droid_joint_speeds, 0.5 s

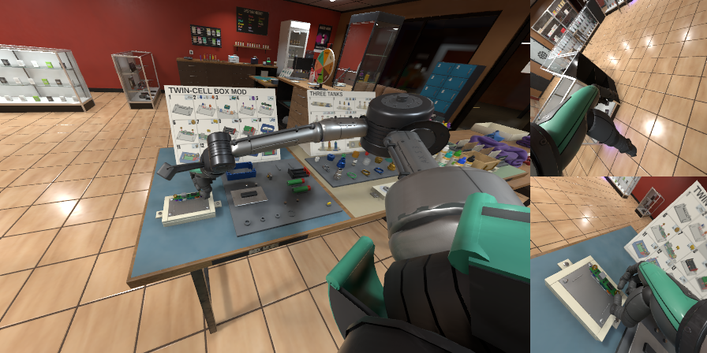R joints 121 58 -120 118 56 -58 75, 534 -195 35, 5 1 -100, 100 -4 5, 3, tips 18 34 105, 19 60 108, 7 45 72, -9 41 65, -21 40 59. L joints 109 68 -61 106 69 -112 58, 477 360 297, 0 0 -100, -85 -53 0, 96, tips 15 12 123, 21 -106 124, 4 -106 125, -13 -107 122, -28 -104 102. Torso joints 233. Base. Head -40 30. Camera 130 -58 400, 59 -56 -59, -64 -76 9

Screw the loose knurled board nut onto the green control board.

[0.00, 0.00, 0.00, 0.00, 0.00, 0.00, 0.00, 0.99, -0.011, 0.012, -0.001, 0.008, -0.015, -0.003, 0.000, 0.000, 0.000, 0.000, 0.000, 0.000, 0.000, 0.000, 0.000, 0.00, 0.01, 0.00, 0.00, 0.00, 0.00, 0.00, 0.00, 0.000, 0.000, 0.000, 0.000, 0.000, 0.000, 0.000, 0.000, 0.000, 0.000, 0.000, 0.000, 0.000, 0.000, 0.000, 0.000, 0.000, 0.000, 0.000, 0.00, 0.00]
